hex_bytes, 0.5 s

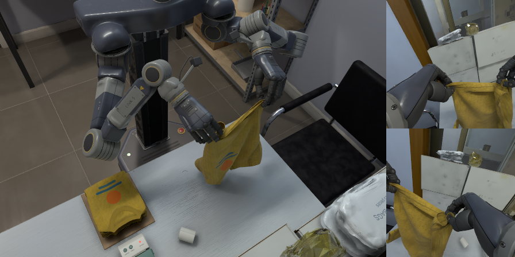R 114 705 511, 56 83 -6, 40 -33 -86, 0, tips 14 47 121, 24 57 125, 4 59 126, -12 51 121, -28 54 109. L 249 658 595, -11 84 -53, -55 39 74, 0, tips 15 -46 122, 17 -58 125, 4 -54 123, -12 -51 122, -27 -53 109. Base. Camera 1070, 6 80 59, 100 -7 0

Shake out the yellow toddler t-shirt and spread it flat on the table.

81F6E6AFE8BCA7498CFFF800800800800800800800800800800800800800800800800800800800800800FFF800800800800800800800800800800800800800800800800800800
